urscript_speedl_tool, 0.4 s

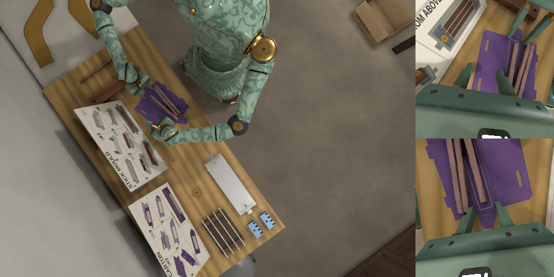R -290 1507 311, 27 93 -26, -69 0 -73, 46. L -242 1477 161, -47 79 40, 62 -3 79, 52. Base. Camera 1528, 1 100 5, 100 -1 0

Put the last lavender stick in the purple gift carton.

speedl(in_tool([0.065, 0.013, -0.040, 0.02, 0.22, -0.06]), a=5) # right
rq_move(149) # right
speedl(in_tool([0.000, 0.000, 0.000, 0.00, 0.00, 0.00]), a=5) # left
rq_move(133) # left
set_base([0.000, 0.000, 0.000])
